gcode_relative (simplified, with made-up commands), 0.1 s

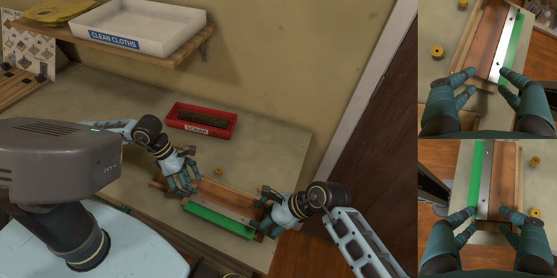R 347 -229 877, 2 54 -84, 100 4 5, 38, tips 19 -27 131, 19 27 131, -19 28 131, -19 -28 131. L 366 -3 876, -2 -54 -84, -96 -24 17, 39, tips 18 28 131, 19 -28 131, -19 -29 131, -19 28 131. Base. Camera -8 -245 1538, 63 29 -72, 40 -91 -2

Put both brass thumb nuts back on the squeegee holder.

T1 G91 G1 X8.3 Y1.1 Z0.7 A-2.8 B-1.1 C2.4 S35.8
T1 M100 (index) 0.0 -1.5 0.1
T2 G91 G1 X9.5 Y-0.9 Z1.0 A3.3 B3.9 C9.1 S37.3
